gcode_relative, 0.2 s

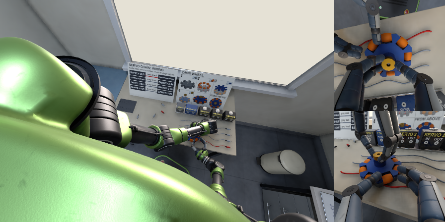R 403 -55 37, 77 56 -32, 60 -80 6, 34, tips 0 -26 146, 12 25 147, -12 25 146. L 435 3 59, -1 -1 -100, -6 100 -1, 19, tips 0 18 145, 12 -18 146, -12 -18 147. Base. Camera 86 31 1017, 38 23 -90, 52 -85 0

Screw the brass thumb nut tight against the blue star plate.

T1 G91 G1 X0.0 Y0.0 Z0.0 A0.0 B0.0 C0.0 S34.7
T2 G91 G1 X0.8 Y0.0 Z-0.3 A0.1 B0.1 C-24.6 S4.5
